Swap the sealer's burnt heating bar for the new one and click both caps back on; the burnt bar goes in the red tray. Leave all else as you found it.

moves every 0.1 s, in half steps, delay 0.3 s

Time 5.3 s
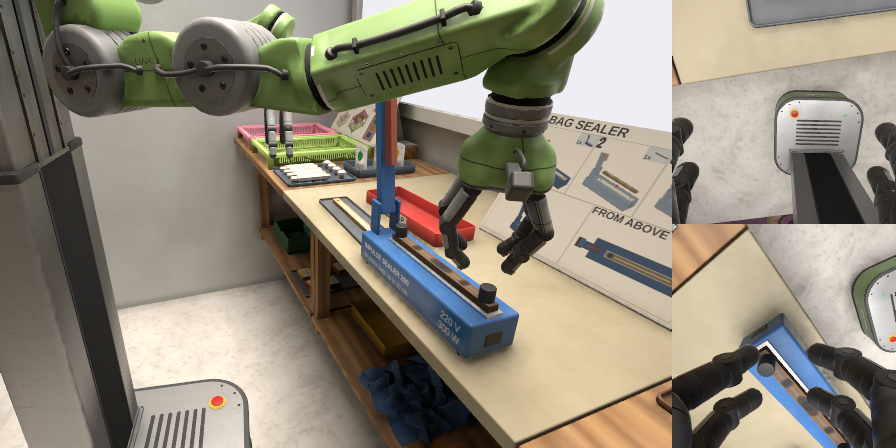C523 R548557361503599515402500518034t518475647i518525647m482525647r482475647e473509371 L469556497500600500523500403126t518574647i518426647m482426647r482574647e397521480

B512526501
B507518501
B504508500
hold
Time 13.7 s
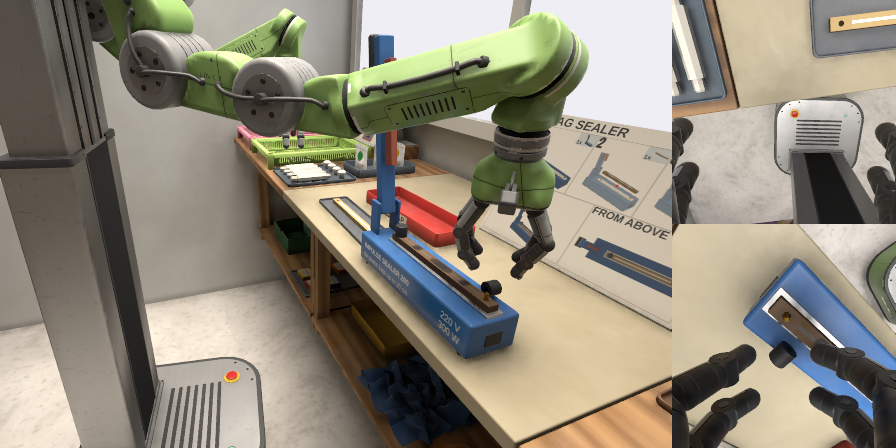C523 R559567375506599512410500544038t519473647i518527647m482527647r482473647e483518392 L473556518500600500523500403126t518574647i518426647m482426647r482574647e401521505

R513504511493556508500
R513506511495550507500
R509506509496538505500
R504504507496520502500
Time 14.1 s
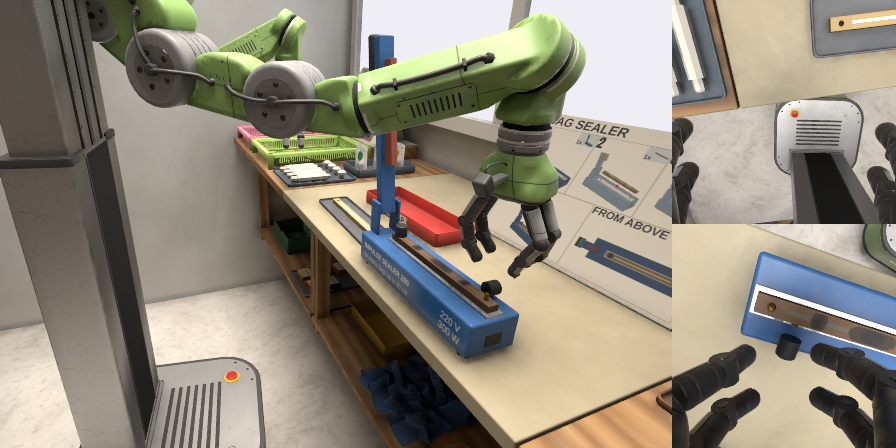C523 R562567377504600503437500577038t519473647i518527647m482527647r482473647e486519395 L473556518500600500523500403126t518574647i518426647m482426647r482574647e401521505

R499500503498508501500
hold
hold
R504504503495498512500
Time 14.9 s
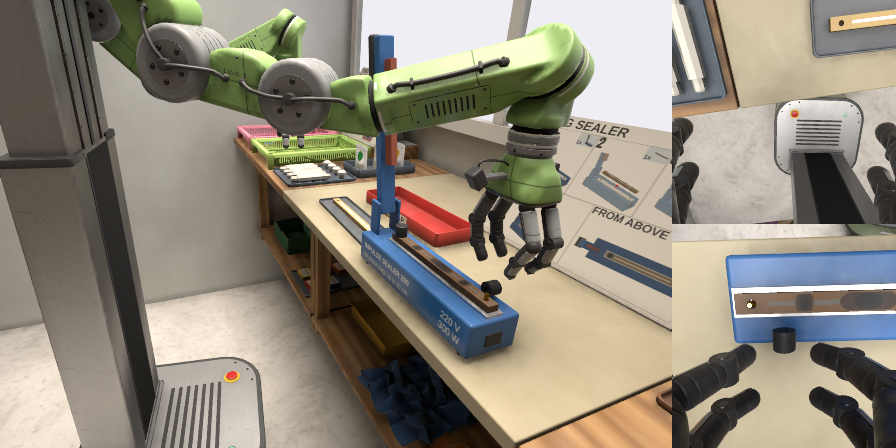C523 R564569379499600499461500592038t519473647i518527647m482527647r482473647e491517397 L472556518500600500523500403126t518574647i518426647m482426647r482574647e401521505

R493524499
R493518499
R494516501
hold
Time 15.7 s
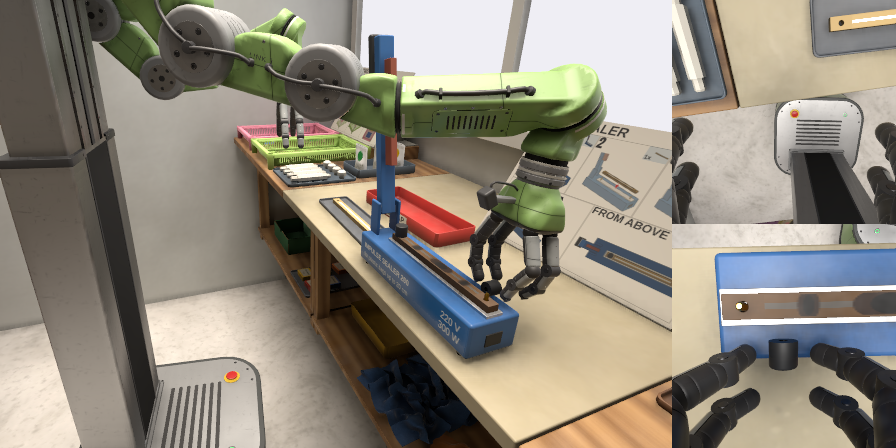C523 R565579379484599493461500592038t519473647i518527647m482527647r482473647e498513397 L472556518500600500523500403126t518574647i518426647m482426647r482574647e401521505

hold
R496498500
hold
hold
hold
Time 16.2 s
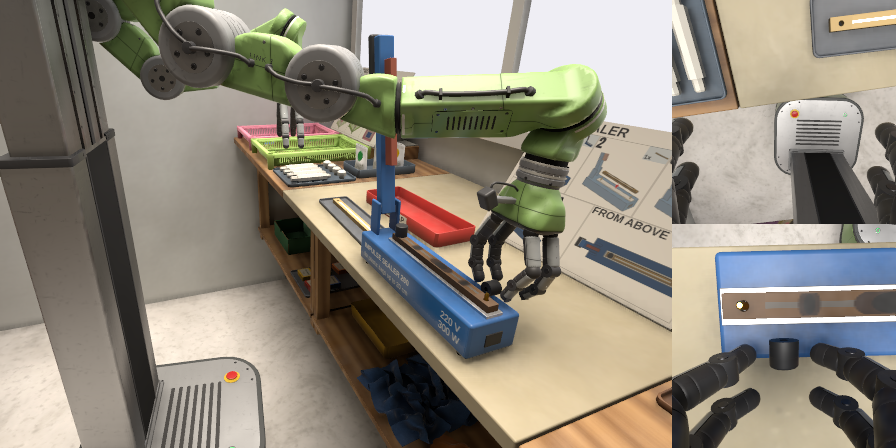C523 R565579379485599493460500592038t519473647i518527647m482527647r482473647e498513397 L473556518500600500523500403126t518574647i518426647m482426647r482574647e401521505

Rt500505500i500495500m500494500r500505500
R496500502t500510500m500490500
Rt500505500i500494500m500495500r500505500
Rt500505500i500494500m500495500r500505500
R498498501i500495500m500497500r500505500
Rt500503499i500496499m500495499r500504499
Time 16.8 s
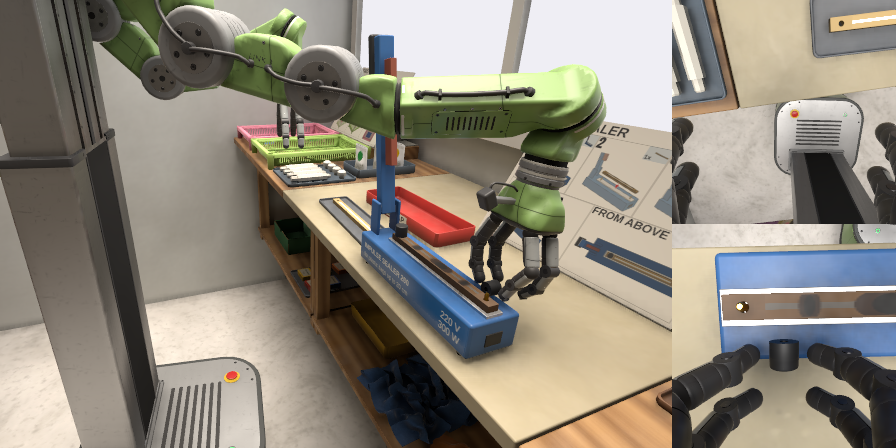C523 R564579379485599493460500592030t519478647i518524647m482522647r482476647e498514397 L473556518500600500523500403126t518574647i518426647m482426647r482574647e401521505

Rt500511496i500485494m500485494r500514495
Rt500502499i500497499m500498499r500502499
Rt500504499i500493498m500496499r500505499
Rt500508497i500487496m500495498r500506498
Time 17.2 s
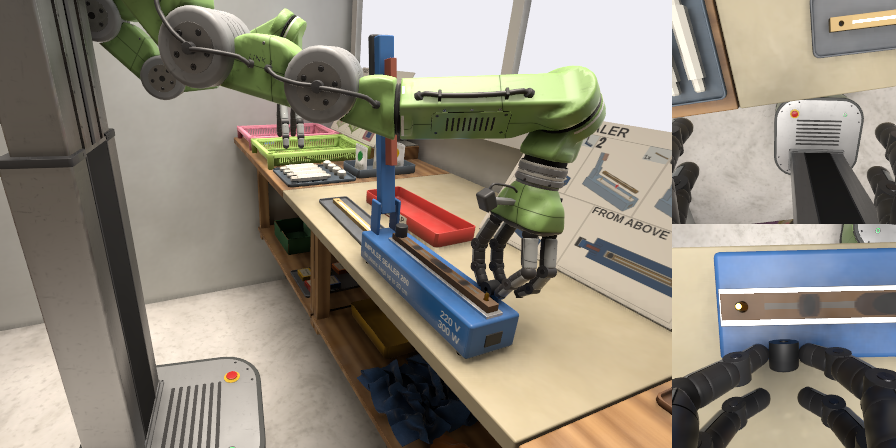C523 R564580379485599493460500592020t519482646i518518647m482517646r482482646e498514397 L473556518500600500523500403126t518574647i518426647m482426647r482574647e401521505

hold
Rt500508498i500489497m500496499r500504499
Rt500505499i500493498m500501501r500499501
Rt500504499i500495498m500504502r500496502
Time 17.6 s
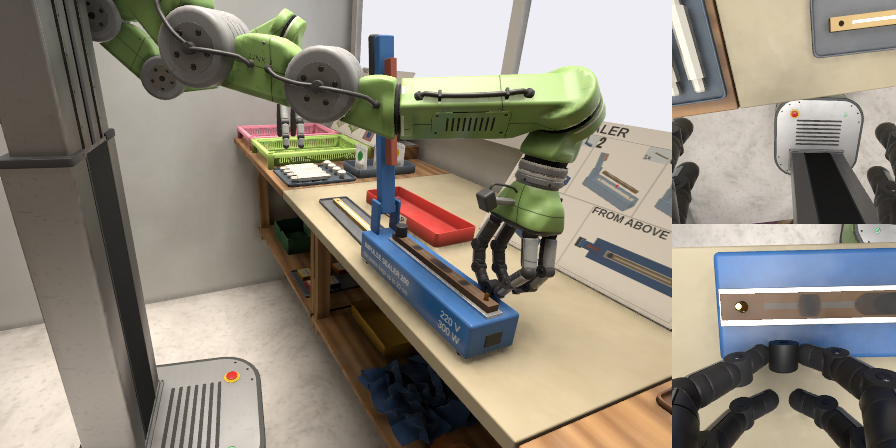C523 R564580379484599493460500592016t519484646i518516646m482510644r482489644e498514397 L473556518500600500523500403126t518574647i518426647m482426647r482574647e401521505

R498496501t500502499i500496499m500505502r500495502
R498484501i500497499m500505502r500494502
R499470503t500502499i500498499m500504501
R507466508503506494500t500501500m500503501r500497501
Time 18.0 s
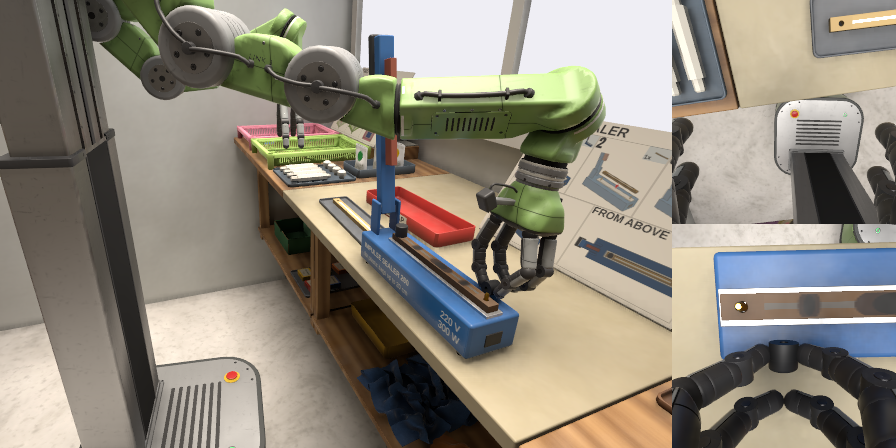C523 R564580379484599493460500592016t519484646i518516646m482507643r482492644e498514397 L473556518500600500523500403126t518574647i518426647m482426647r482574647e401521505

R514470517507512487500
R522476524507518480500i500498500m500502501r500498501
R526482527507522476500i500499500
R529486528507522471500
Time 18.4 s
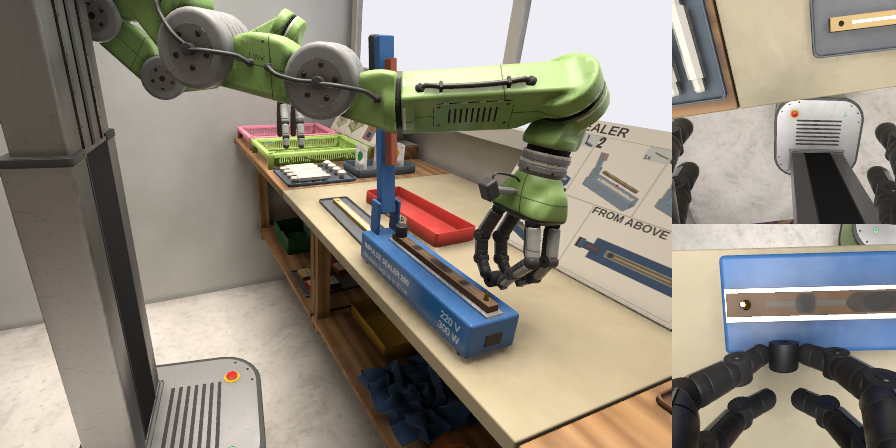C523 R565575380486599494462500592018t519483646i518517646m482513645r482486646e498513398 L473556518500600500523500403126t518574647i518426647m482426647r482574647e401521505

R526490527508522468500r500499500
R523496526508522468500m500501500
R522500524506522469500
R522504524503522469500
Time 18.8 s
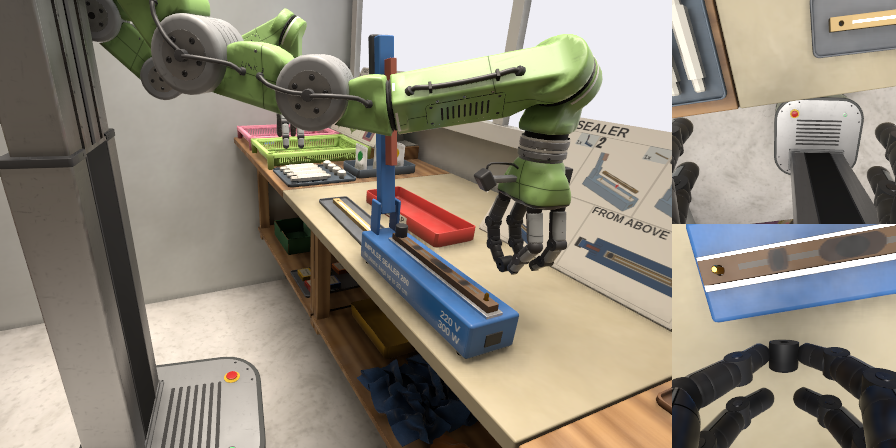C523 R572571385502600500475500597018t519483647i518517647m482515646r482484647e494518399 L473556518500600500523500403126t518574647i518426647m482426647r482574647e401521505

R522506524503520469500
R521512525501520468500
R520516524501522468500
R517520523501522468500
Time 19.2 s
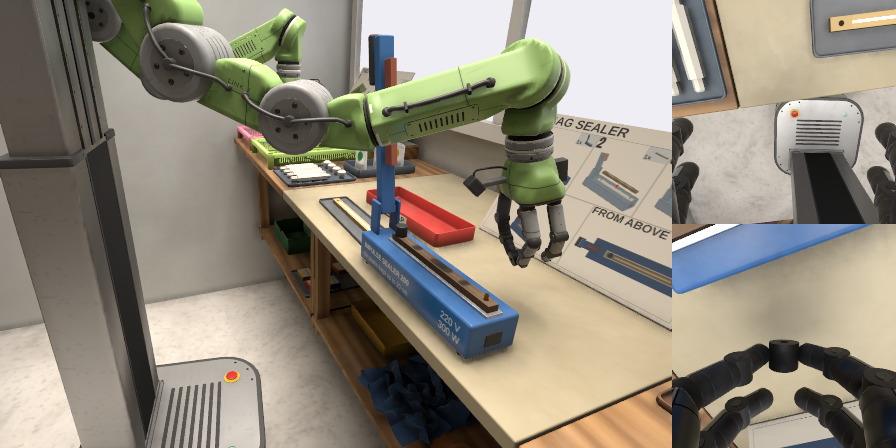C523 R578571390524597502491500600018t519483647i518517647m482515646r482483646e488527401 L473556518500600500523500403126t518574647i518426647m482426647r482574647e401521505

R518524520498522467500
R516530521496522468500
R514536517495522469500
R510540515493522470500
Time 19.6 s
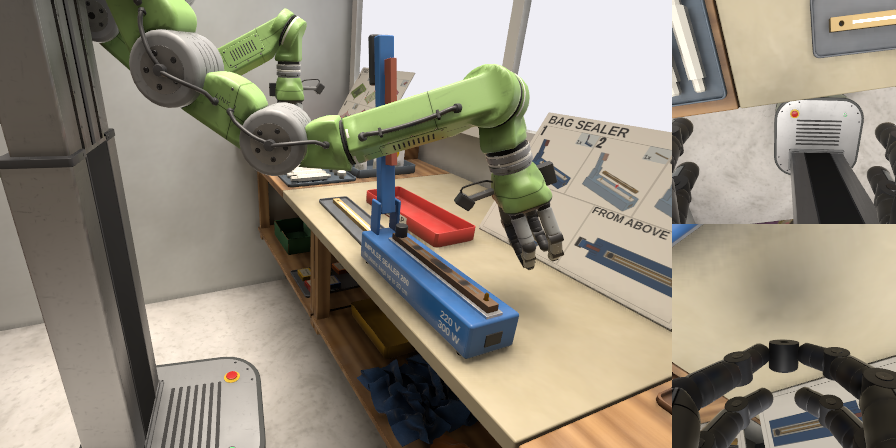C523 R583575395545589497507500600018t519483647i518517647m482515646r482483646e480535405 L473556518500600500523500403126t518574647i518426647m482426647r482574647e401521505

R508542514494520472500
R503542510495514478500
R500538504495510487500
R498528501
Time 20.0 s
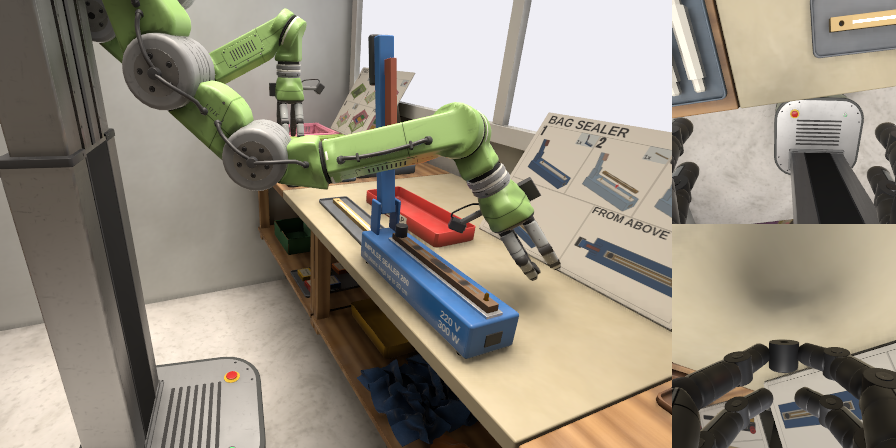C523 R587581398562577486523500597018t519483647i518517647m482516646r482483646e472542409 L473556518500600500523500403126t518574647i518426647m482426647r482574647e401521505

R500518500
R499508498499500498500
R497502499
hold
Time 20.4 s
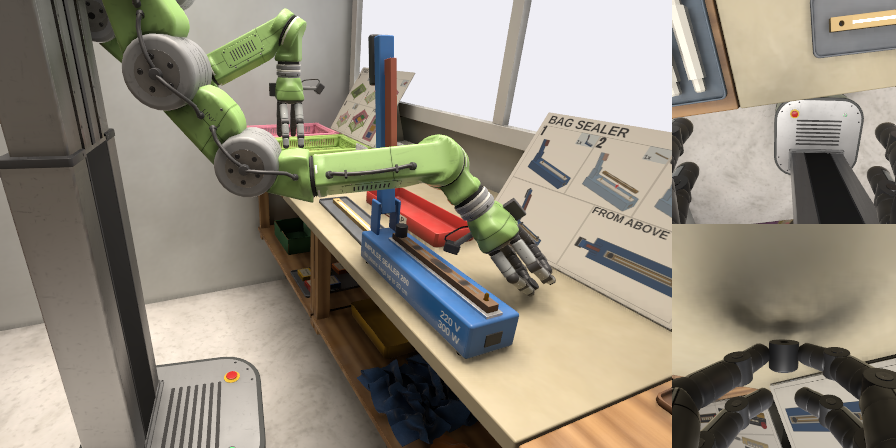C523 R588589399568570478530500595018t519483647i518517647m482516646r482483646e468545411 L473556518500600500523500403126t518574647i518426647m482426647r482574647e401521505

hold
R498500501t500501500i500499500
R498502501t500499500i500499500
Ri500501500m500501500r500499500
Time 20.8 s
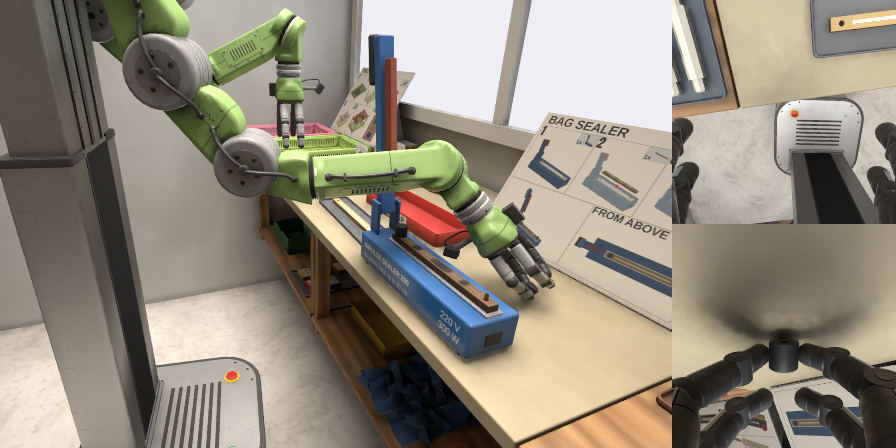C523 R588590399568570478530500595018t519483647i518517647m482515646r482483646e468546411 L473556518500600500523500403126t518574647i518426647m482426647r482574647e401521505

Rt500498500i500502500m500502500r500498500
Rt500498500i500503500m500503500r500497500
Rt500496500i500504500m500505500r500495500
Rt500492500i500508500m500509500r500491500
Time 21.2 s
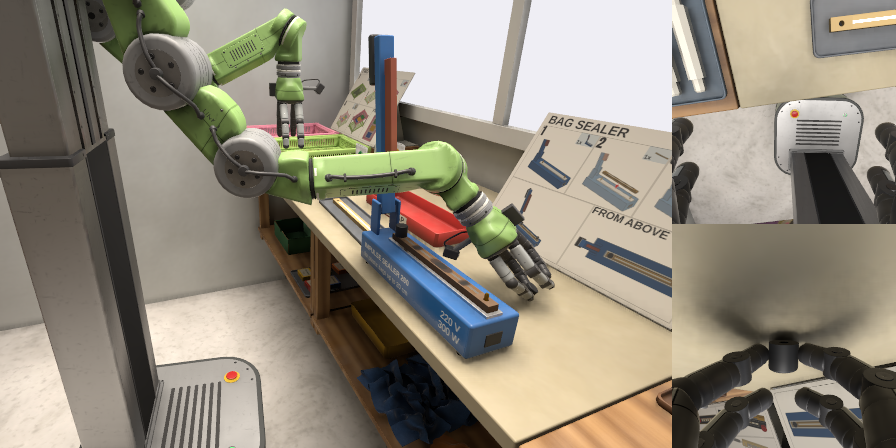C523 R588591399568570478530500595020t519482647i518518647m482516646r482483646e468546411 L473556518500600500523500403126t518574647i518426647m482426647r482574647e401521505

R497496499m500508500
R492484502
R484470504m500503500
R481464506
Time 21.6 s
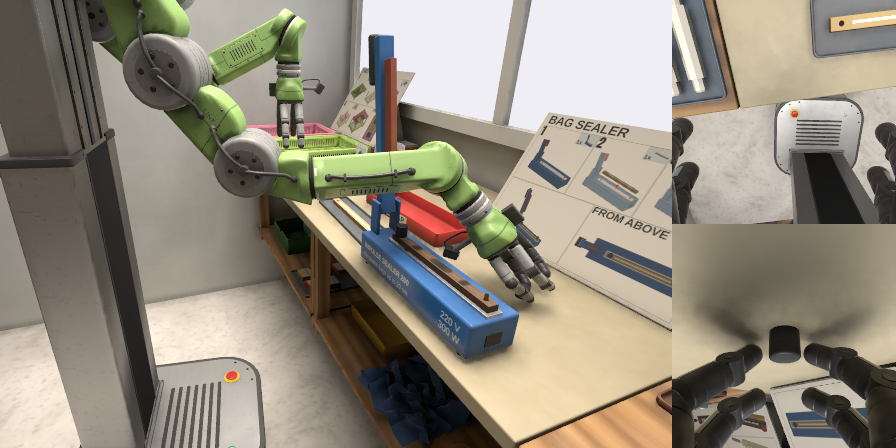C523 R588591399568570478530500595032t519476647i518524647m482523646r482476647e468546411 L473556518500600500523500403126t518574647i518426647m482426647r482574647e401521505

R481462506
R481466506
R484470504
hold
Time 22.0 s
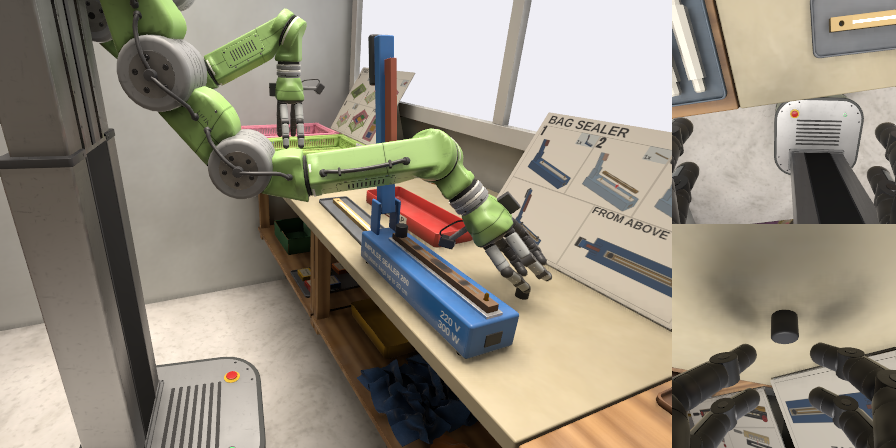C523 R585585400569569478530500595038t519473647i518527647m482527646r482473647e465546411 L473556518500600500523500403126t518574647i518426647m482426647r482574647e401521505

R498494501
hold
R498498501
R496496500500498500500t500502499i500498499m500498500r500502500
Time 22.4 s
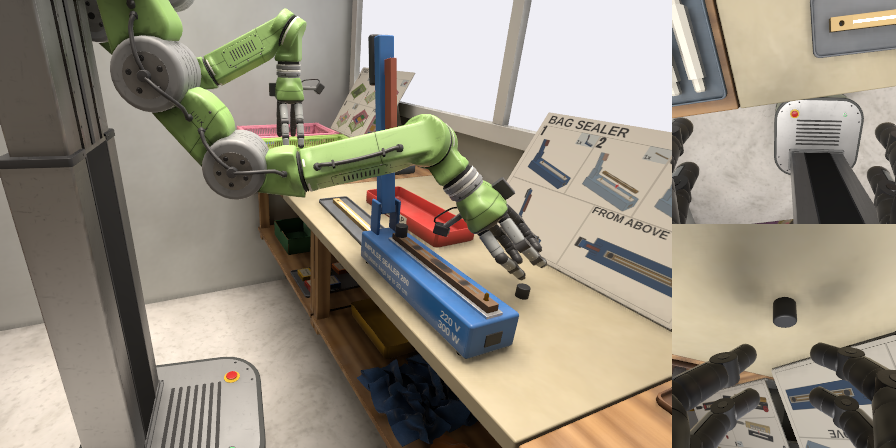C523 R583580401568569478530500595038t519473647i518527647m482527646r482473647e463547411 L472556518500600500523500403126t518574647i518426647m482426647r482574647e401521505

R485484506502490504500t500504499i500494498m500495499r500505499
R473468513501478506500t500502500i500498500m500499500r500502500
R456448519502464512500t500504499i500495499m500495499r500505499
R445438525502452517500t500499501i500502501m500501501r500499501
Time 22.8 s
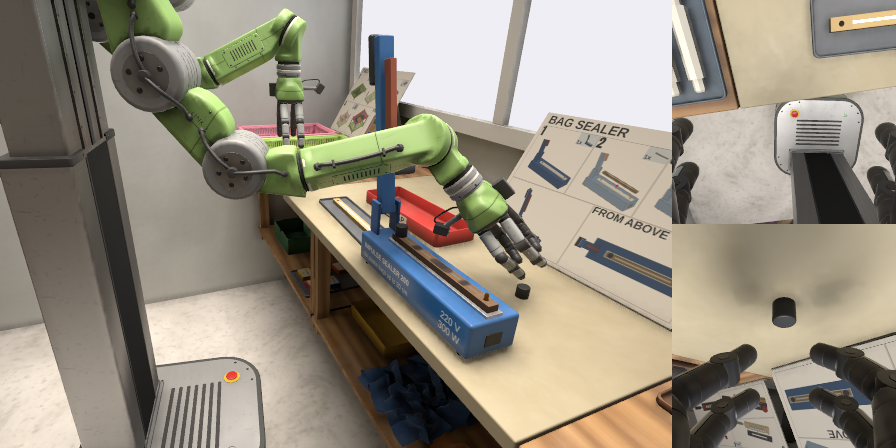C523 R582580401568570479529500596036t519474646i518526646m482526646r482474647e463547411 L473556518500600500523500403126t518574647i518426647m482426647r482574647e401521505

R444438526502444520500
R448448521500440521500
R453458519497438520500i500501500r500499500
R457466517496438518500
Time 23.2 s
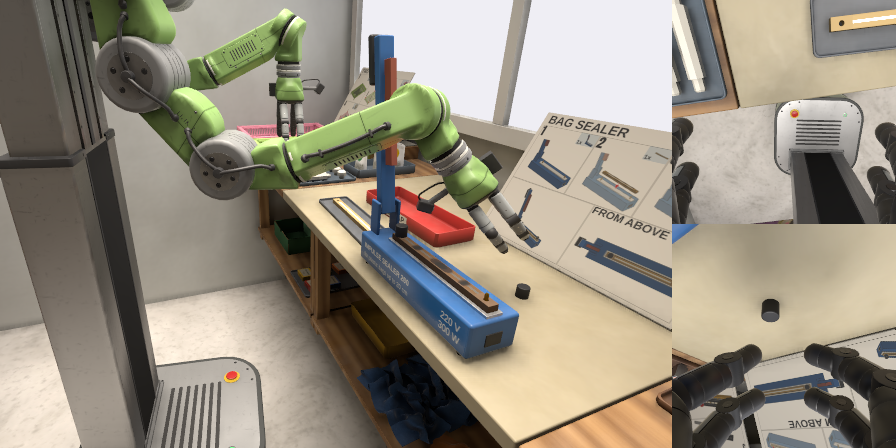C523 R573570406565576498502500600031t519476646i518523646m482523646r482477646e459546410 L472556518500600500523500403126t518574647i518426647m482426647r482574647e401521505

R459472513495438516500
R460478510494438515500
R462484509493438513500
R462488509492438511500
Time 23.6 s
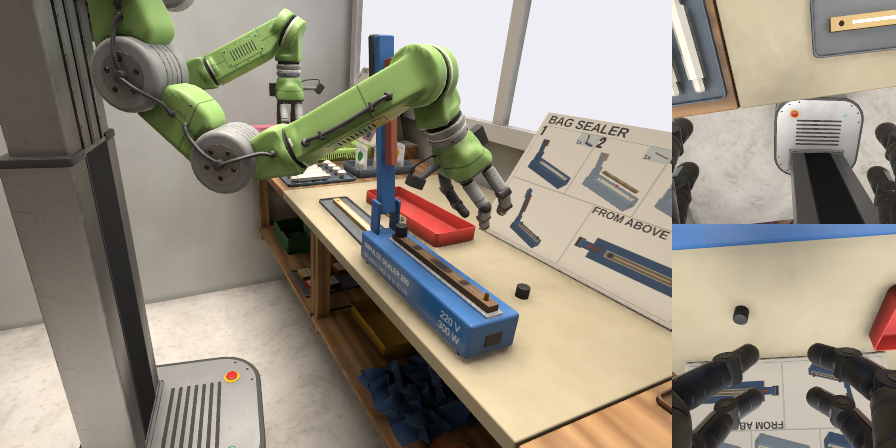C523 R563562411550584522460500592034t519475647i518525647m482525647r482475647e462543406 L473556518500600500523500403126t518574647i518426647m482426647r482574647e401521505

R463492507491438509500
R464496508490438507500
R464498508491438505500
R463500511491438505500
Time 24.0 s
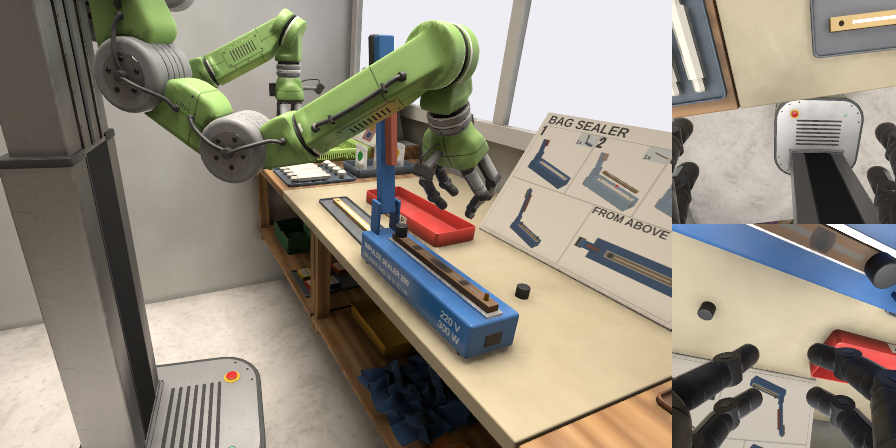C523 R555560413531589535425500566034t519475647i518525647m482525647r482475647e467537404 L473556518500600500523500403126t518574647i518426647m482426647r482574647e401521505

R462502509491436505500
R462504509490436503500
R462508509489438501500
R461510512490440499500
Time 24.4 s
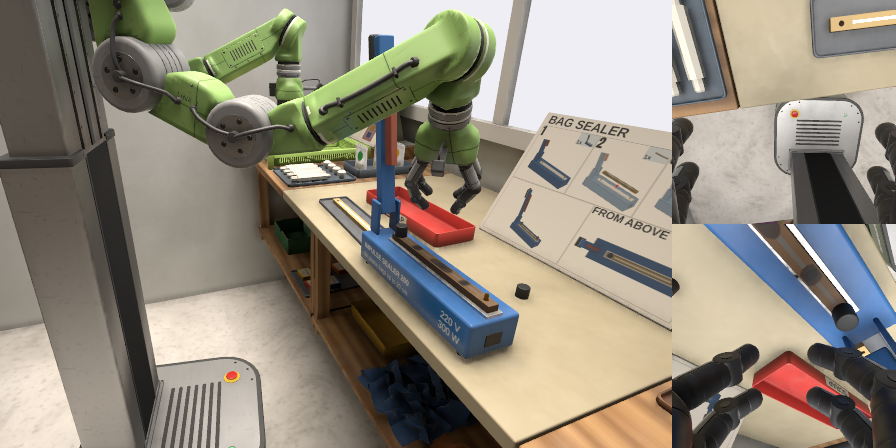C523 R547560415511592538404500527034t519475647i518525646m482525647r482475647e469532403 L473556518500600500523500403126t518574647i518426647m482426647r482574647e401521505

R461510512493444499500
R463510511493452499500
R467510511495466498500
R473510508495478498500
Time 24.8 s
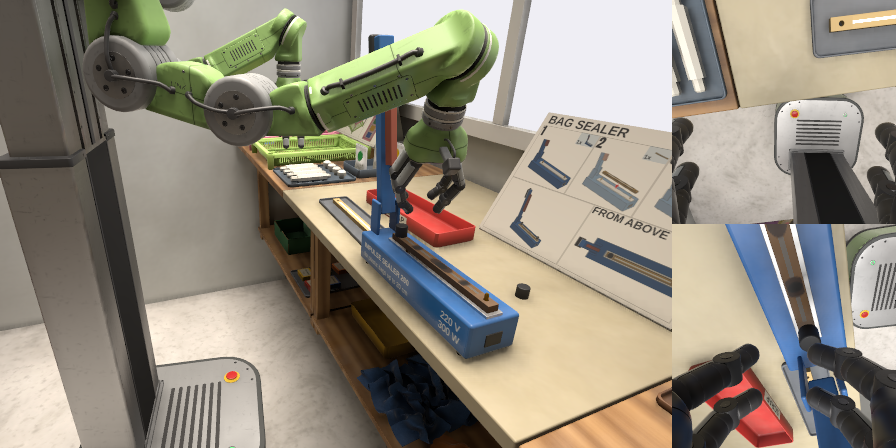C523 R539562417495594533401501483034t519475647i518525646m482525647r482475647e469524405 L473556518500600500523500403126t518574647i518426647m482426647r482574647e401521505

R484504504497488499500
hold
hold
hold
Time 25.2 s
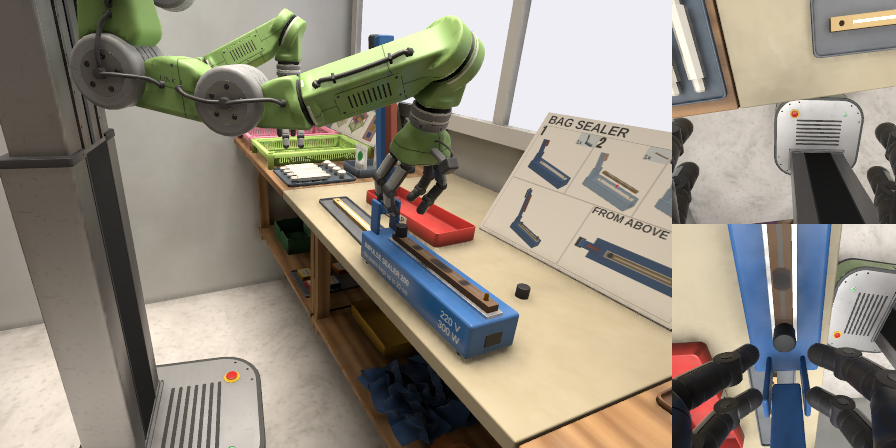C523 R533564419489596527408500461034t519475647i518525646m482525647r482475647e465521407 L472556518500600500523500403126t518574647i518426647m482426647r482574647e401521505

R498500501
R498502501
R496512505
R495522507
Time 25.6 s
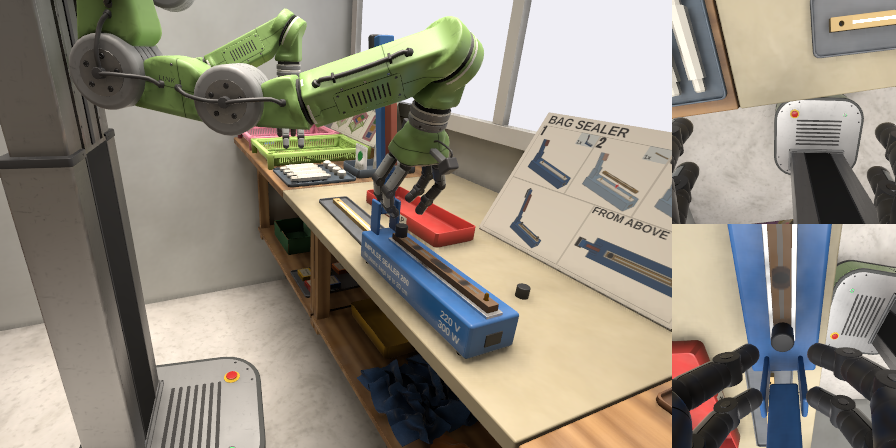C523 R533564419488596527408500460034t519475647i518525646m482525647r482475647e465521408 L473556518500600500523500403126t518574647i518426647m482426647r482574647e401521505

R496528509
R496526509
R495522507
R496518505
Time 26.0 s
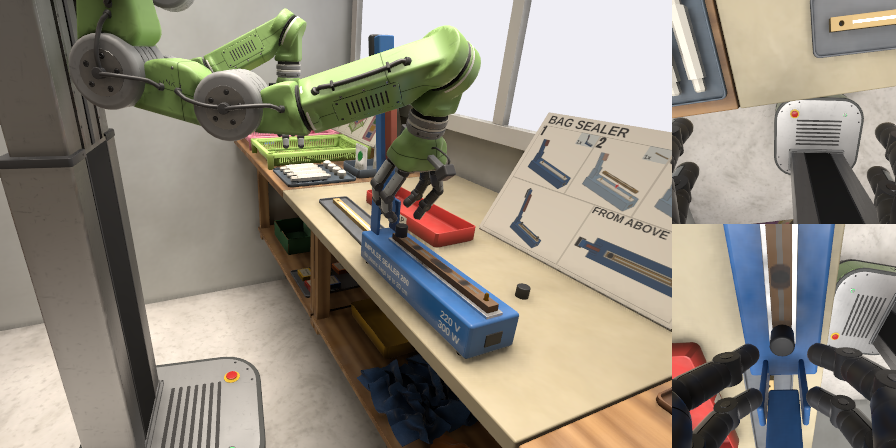C523 R532567420488596527408500461034t519475647i518525646m482525647r482475647e464523408 L472556518500600500523500403126t518574647i518426647m482426647r482574647e401521505

R496516505
R497512504
hold
R498500501
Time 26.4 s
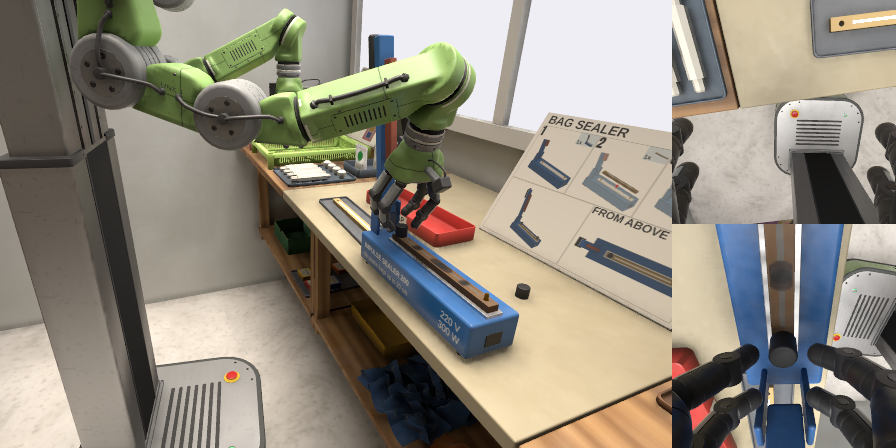C523 R532572421488596527408500461034t519475647i518525647m482525647r482475647e464526408 L473556518500600500523500403126t518574647i518426647m482426647r482574647e401521505

hold
hold
hold
R497500499
Re498468501
R499500498
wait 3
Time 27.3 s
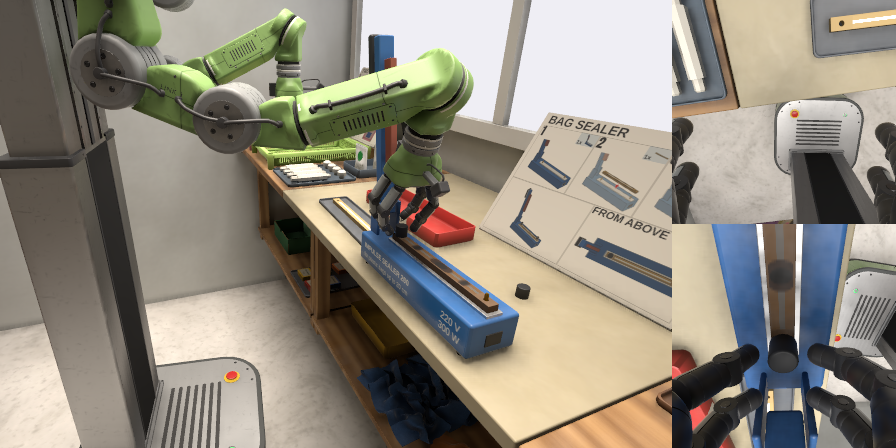C523 R532574422488596527408500461034t519475647i518525646m482525647r482475647e463528408 L473556518500600500523500403126t518574647i518426647m482426647r482574647e401521505

R496500502t500506500i500495500m500495500r500505500
R496502502
Rt500506499i500495500m500495500r500505500
Rt500506500i500495500m500495500r500505500
Rt500506500i500495500m500495500r500505500
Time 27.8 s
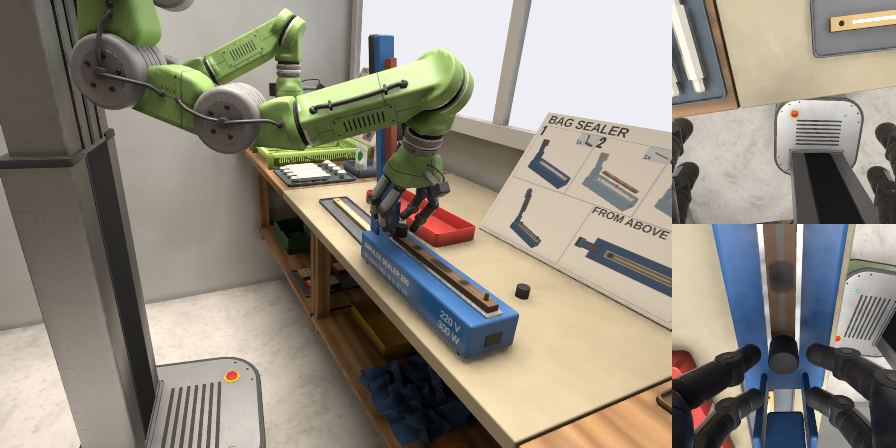C523 R532574422488596527408500461029t519478647i518523647m482523647r482477647e463528408 L473556518500600500523500403126t518574647i518426647m482426647r482574647e401521505

R498498501t499500500i500495500m500495500r500505500
Ri500499500m500494500r500505500
Rt500499499m500494500r500505500
Rm500494500r500505500
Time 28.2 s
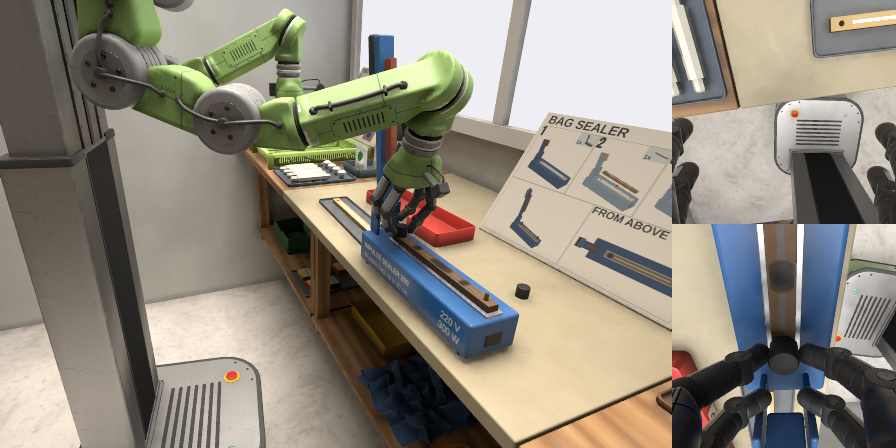C523 R532574422489596527408500461019t519483647i518518647m482518647r482482647e463528408 L473556518500600500523500403126t518574647i518426647m482426647r482574647e401521505

Rm500494500r500506500
Rm500494500r500506500
Rm500495500r500506500
Rt500507498i500490497m500491496r500509496
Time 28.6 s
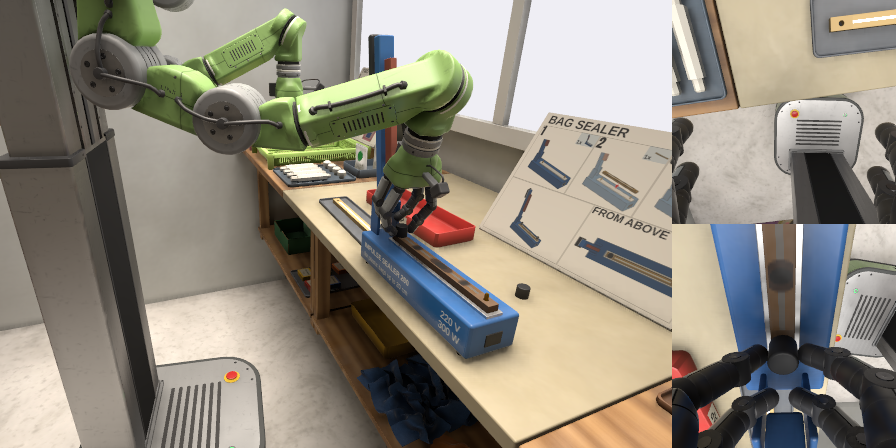C523 R532574422488596527408500461020t519481647i518518647m482511647r482488647e463528408 L472556518500600500523500403126t518574647i518426647m482426647r482574647e401521505

Rt500520491i500471486m500474483r500526484
Rt500531483i500457472m500460468r500539469
Rt500533480i500454468m500458464r500542465
R498496501
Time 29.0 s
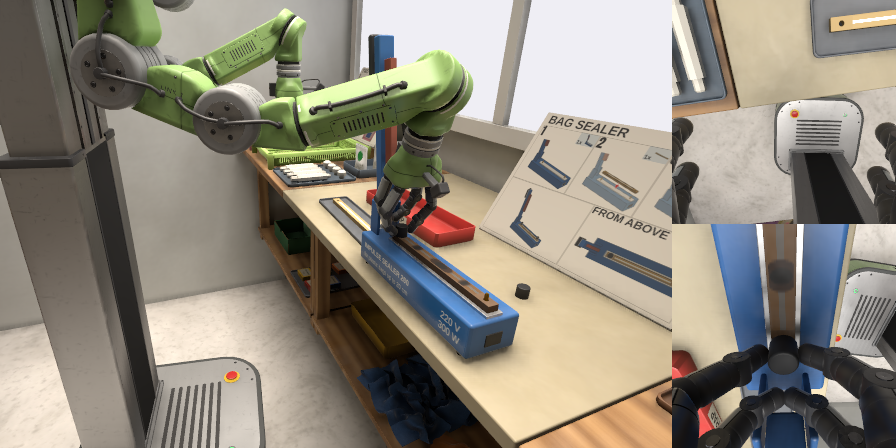C523 R532574422488596527408500461018t519483646i518517647m482506647r482494647e463528408 L473556518500600500523500403126t518574647i518426647m482426647r482574647e401521505

R498494501
R498490501t499527485i500461476m500464473r500536473
R496486502t499521490i500468483m500471481r500529481
R496484502t499523489i500466481m500469479r500531479
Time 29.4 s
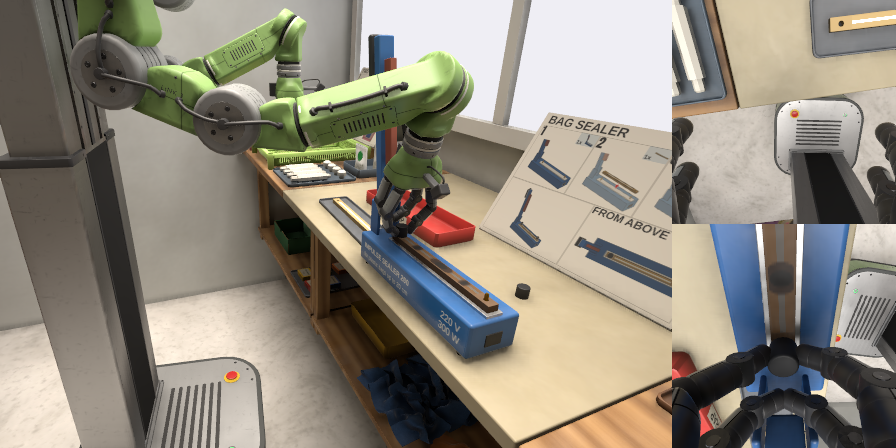C523 R532574421488596527408500460014t519485645i518515646m482504645r482495645e463528408 L473556518500600500523500403126t518574647i518426647m482426647r482574647e401521505

R496492502t500520491i500470485m500472483r500527483
R498496501t500515494i500477489m500479488r500521488
hold
Ri500477490
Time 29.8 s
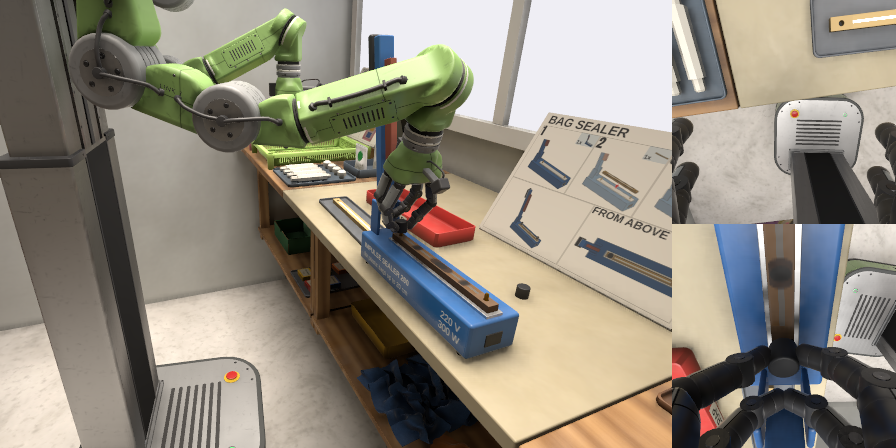C523 R532572422489596527408500461014t518485645i518515646m482504645r482495645e463527408 L472556518500600500523500403126t518574647i518426647m482426647r482574647e401521505

hold
R498496501
R498486501
R503474501
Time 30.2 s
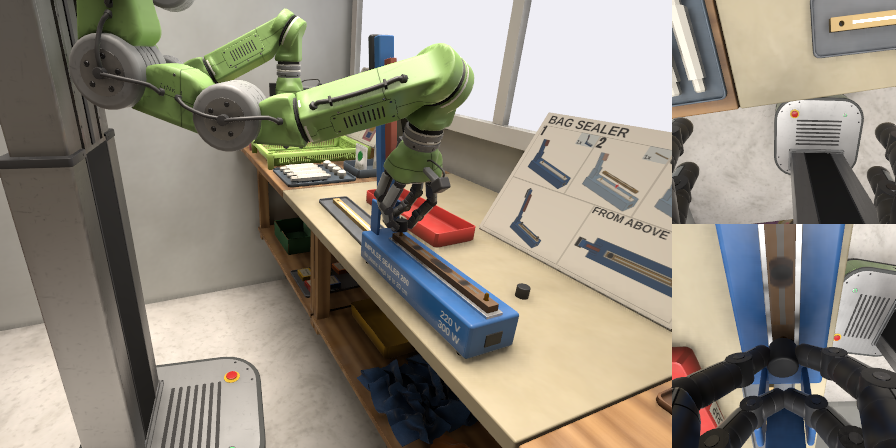C523 R532572422488596527408500461015t518484646i518515646m482505646r482495646e463527408 L473556518500600500523500403126t518574647i518426647m482426647r482574647e401521505

R520470503e523468501 Le500502500
R540472506
R560482511
R572496516t500519491i500473486m500474484r500526484
